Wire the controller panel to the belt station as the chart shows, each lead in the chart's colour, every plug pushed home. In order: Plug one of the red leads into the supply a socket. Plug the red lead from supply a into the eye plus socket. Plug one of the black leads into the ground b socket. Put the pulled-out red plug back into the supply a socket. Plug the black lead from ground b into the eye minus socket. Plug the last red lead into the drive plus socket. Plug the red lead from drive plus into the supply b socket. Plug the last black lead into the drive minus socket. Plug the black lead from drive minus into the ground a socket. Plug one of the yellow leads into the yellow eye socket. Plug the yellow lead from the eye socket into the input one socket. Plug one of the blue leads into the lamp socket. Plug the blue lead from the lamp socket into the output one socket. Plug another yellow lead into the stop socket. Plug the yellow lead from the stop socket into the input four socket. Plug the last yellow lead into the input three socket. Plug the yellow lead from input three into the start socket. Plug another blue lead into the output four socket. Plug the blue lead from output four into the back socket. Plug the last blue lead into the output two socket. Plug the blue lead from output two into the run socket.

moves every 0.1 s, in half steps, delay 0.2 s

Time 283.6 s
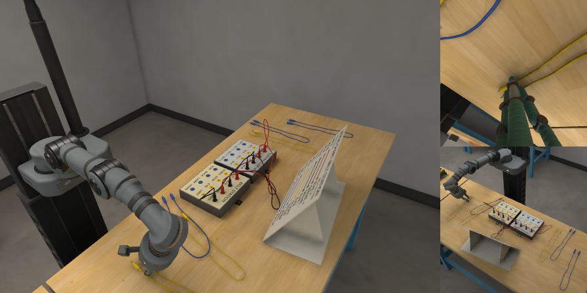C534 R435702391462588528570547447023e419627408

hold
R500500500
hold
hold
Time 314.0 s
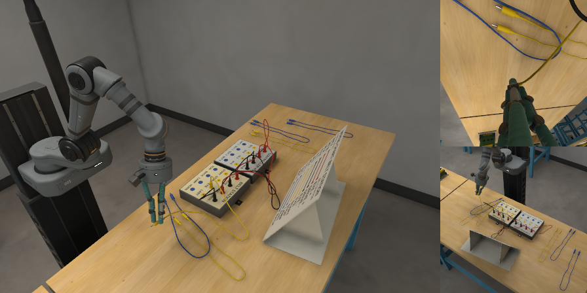C534 R445677423497595468598509518014e402571461

R568456568493504478500
R569458566493504478500
R568464568493502478500
R567470573494502480500
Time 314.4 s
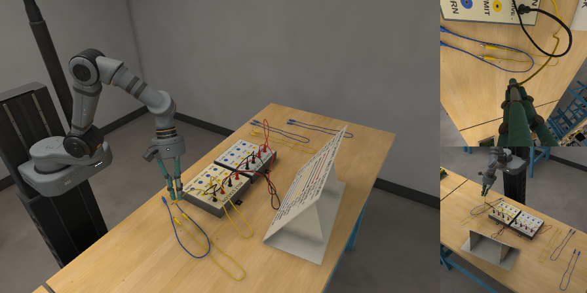C534 R460667438512592462599493514014e401570472

R564480578499502480500
R562492584501502479500
R561500585501502479500
R561502585500502478500
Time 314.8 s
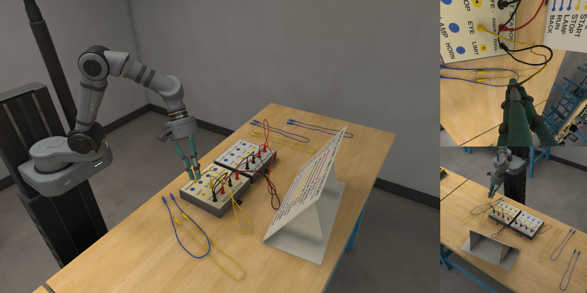C534 R473661452523588459597481512014e403571480

R561500585500502478500
R560500587501502479500
R560502587504500479500
R561502585507500478500
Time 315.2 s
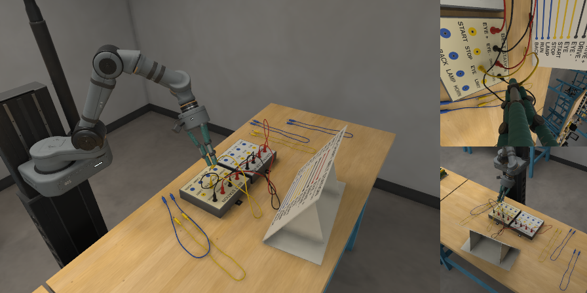C534 R487662471535584459594466510014e409574490

R561500585508502477500
R561500585508504477500
R562500588508504477500
R562502588508502477500
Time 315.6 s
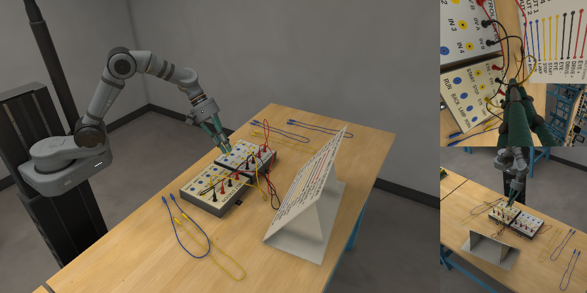C534 R502662492548579461586450506014e417580504

R556506589509504475500
R547508593509504475500
R535512597509504472500
R527518598509506472500
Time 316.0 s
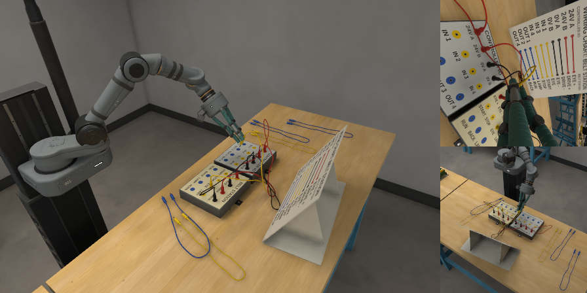C534 R515663511560572464576436498014e422589516

R524524599510506473500
R521530592510506473500
R517542569510508473500
R514556540509508472500e508558546
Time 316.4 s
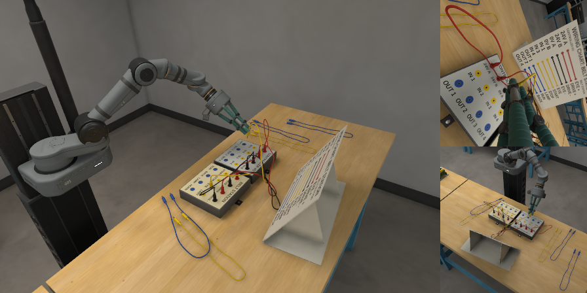C534 R521668533571561465562422490014e424600530

R516562513508506477500
R517560496506506483500
R516542487504504491500
R513522487
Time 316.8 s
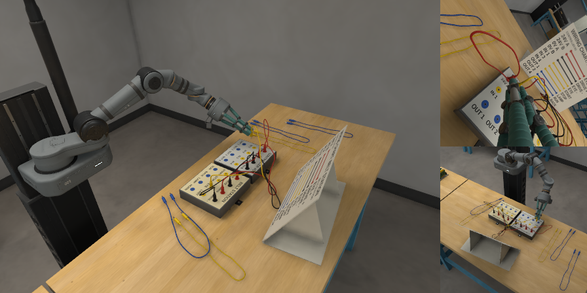C534 R524678541579551464547414482014e425610537

R505510492
hold
hold
hold
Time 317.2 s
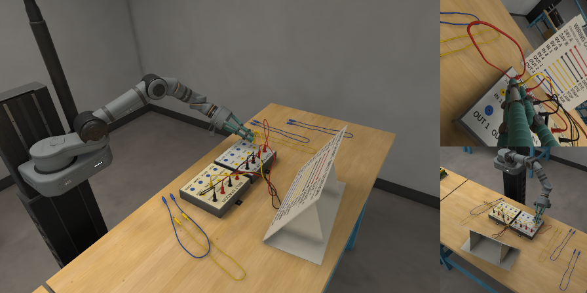C534 R526684539580548464543412480014e428616537

R499506497503500502500
R499512497505500503500
R501512496503500502500
R499510497
R500508500
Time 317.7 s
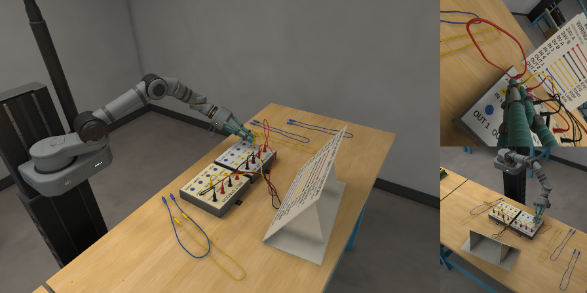C534 R526686538579550465545413478014e428616536

R499510502
R499510502
R500510500
R501508498
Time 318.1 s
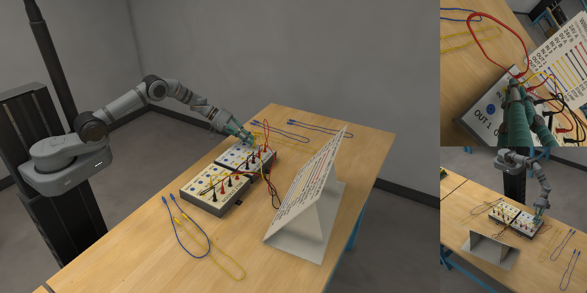C534 R526688538579550465544413478014e429617536

hold
hold
R499506497506500516500
R501506496514500530500
